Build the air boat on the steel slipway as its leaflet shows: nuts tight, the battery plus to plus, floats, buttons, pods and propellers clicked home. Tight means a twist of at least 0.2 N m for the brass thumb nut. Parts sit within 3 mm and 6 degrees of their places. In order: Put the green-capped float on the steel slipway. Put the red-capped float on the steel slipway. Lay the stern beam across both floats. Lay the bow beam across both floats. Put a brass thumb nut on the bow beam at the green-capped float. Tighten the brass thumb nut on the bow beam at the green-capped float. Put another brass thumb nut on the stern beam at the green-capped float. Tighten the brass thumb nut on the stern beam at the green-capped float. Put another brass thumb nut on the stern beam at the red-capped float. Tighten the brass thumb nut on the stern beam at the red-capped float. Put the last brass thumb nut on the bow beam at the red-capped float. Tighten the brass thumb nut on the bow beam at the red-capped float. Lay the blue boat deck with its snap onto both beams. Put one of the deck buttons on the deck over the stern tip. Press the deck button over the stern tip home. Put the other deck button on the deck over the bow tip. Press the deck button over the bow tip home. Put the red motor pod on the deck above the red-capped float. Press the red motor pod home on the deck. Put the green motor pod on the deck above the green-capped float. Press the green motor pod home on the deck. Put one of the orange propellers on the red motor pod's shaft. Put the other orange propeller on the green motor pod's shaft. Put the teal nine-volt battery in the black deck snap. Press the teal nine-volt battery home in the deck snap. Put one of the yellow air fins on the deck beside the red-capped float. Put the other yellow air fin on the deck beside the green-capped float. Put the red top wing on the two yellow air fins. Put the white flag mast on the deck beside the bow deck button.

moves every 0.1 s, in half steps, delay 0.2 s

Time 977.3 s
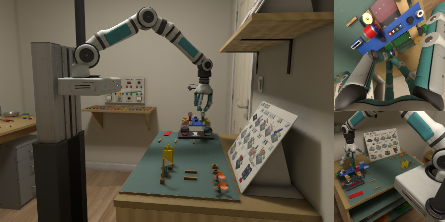C509 R553549597499600500600501495008t500489646i610464632m507510647r493510647l387463629e472429574

Rt500509495i500500499m492492494r507492494l503501502
R496502498t500499502i502499498m500501501r501501501l500501500
R496510498t500501500i502499498m498499499r503499499l500501500
R498514498500498498500t500498501i499500500m499501500r502501500l505502504
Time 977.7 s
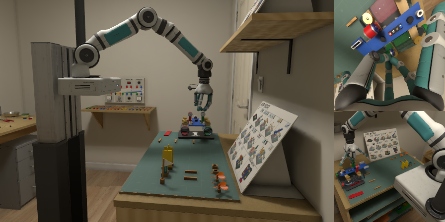C509 R553549597499600500600501495000t500494643i609464632m506505645r493506644l389464631e472429574

R498516498t500498501i503499497m499502501r501502501l499499499
R494522497m499504502r501503502l498499498
R494528497500500502500t500501500i504499496m499503501r501502501l497499498
R494532499t500504498i501500499m498501500r503501500l502501502
